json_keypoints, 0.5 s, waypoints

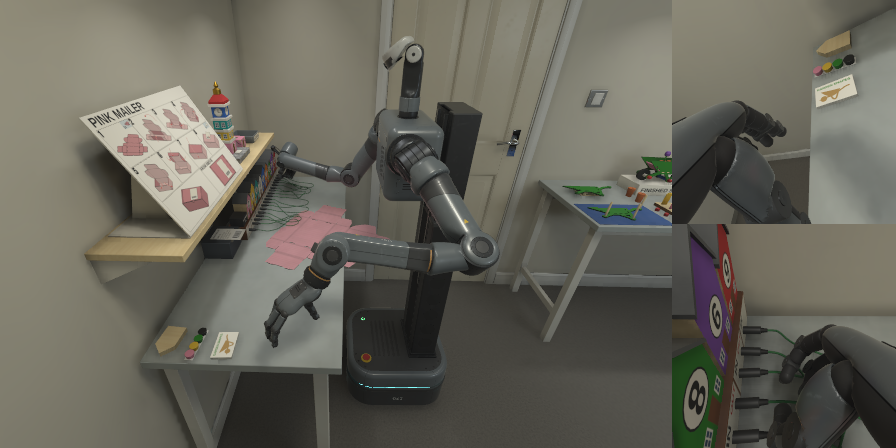R 583 -552 53, 50 2 -87, -40 -88 -25, 10, tips 17 28 107, 26 65 109, 6 44 75, -13 40 66. L 386 525 119, -1 1 -100, -88 -47 0, 96, tips 17 13 122, 29 -106 123, 6 -107 125, -18 -107 121. Base. Camera 277 1092 743, 1 -86 -51, -100 -1 0
{"right": {"points": [523.7, -553.9, 157.1, 589.2, -538.4, 56.6, 577.1, -564.7, 49.1], "thumb": [17.0, 28.1, 107.5], "index": [25.6, 65.1, 109.1], "middle": [5.6, 44.0, 74.9], "ring": [-13.1, 40.1, 66.3]}, "left": {"points": [387.0, 523.9, 239.1, 334.9, 497.6, 119.3, 437.6, 551.7, 119.0], "thumb": [16.9, 12.6, 122.0], "index": [29.1, -106.0, 123.5], "middle": [5.6, -106.9, 124.6], "ring": [-18.0, -107.0, 121.0]}, "base": [0.0, 0.0, 0.000]}

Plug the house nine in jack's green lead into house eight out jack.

{"right": {"points": [515.7, -553.2, 166.1, 581.4, -536.7, 65.8, 568.6, -564.7, 57.9], "thumb": [17.0, 26.7, 107.5], "index": [25.5, 66.1, 109.2], "middle": [5.6, 43.2, 74.3], "ring": [-13.3, 40.0, 66.4]}, "left": {"points": [386.6, 523.8, 239.1, 334.6, 497.6, 119.3, 437.2, 551.6, 119.0]}}
